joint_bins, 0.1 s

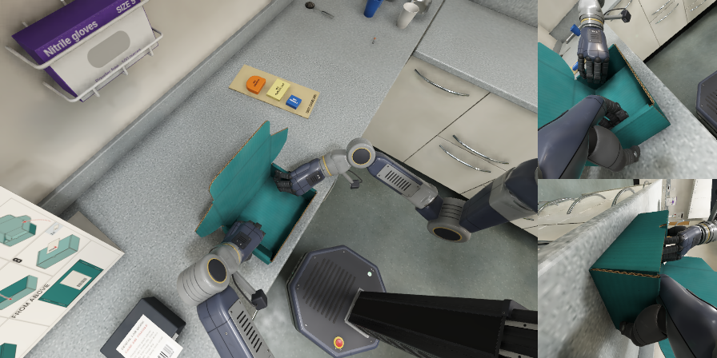R joints 16 1 -19 98 42 -60 -111, 501 -90 26, 72 -1 -69, 2 100 0, 5, tips 10 35 124, 22 54 126, 4 55 125, -12 57 121, -29 53 110. L joints 44 44 -67 79 73 -84 -69, 468 130 33, 0 1 -100, 1 100 1, 33, tips 15 -27 124, 21 -75 125, 4 -75 125, -13 -73 122, -27 -69 109. Torso joints 670. Base. Camera 410 200 694, 18 -37 -91, -83 -55 6

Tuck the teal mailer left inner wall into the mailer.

128 128 128 128 128 128 128 0 128 128 128 128 128 128 128 128 128 128 128 128 128 128 128 128 128 128 128 128 128 128 77 128 127 128 128 128 128 128 128 128 128 128 128 128 127 128 128 128 128 128
